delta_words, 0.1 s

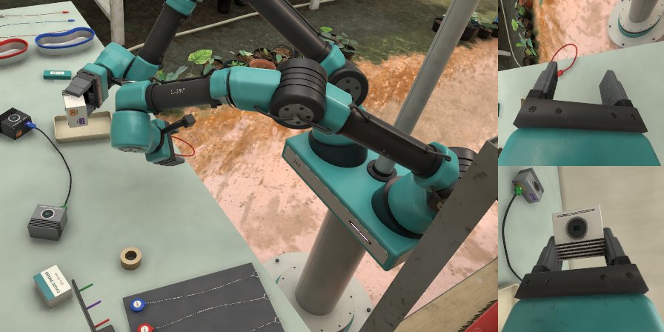R -308 762 933, -32 6 -95, 0 -100 -6, 65. L -68 844 903, 45 68 57, 29 50 -82, 71. Camera 956, 11 70 71, 99 -15 0

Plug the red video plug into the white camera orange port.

R left 10 down 2 away 4 cw 7 tipright 11 close 10 L right 5 down 9 away 15 tipnear 5 cw 9 tipleft 9 close 4
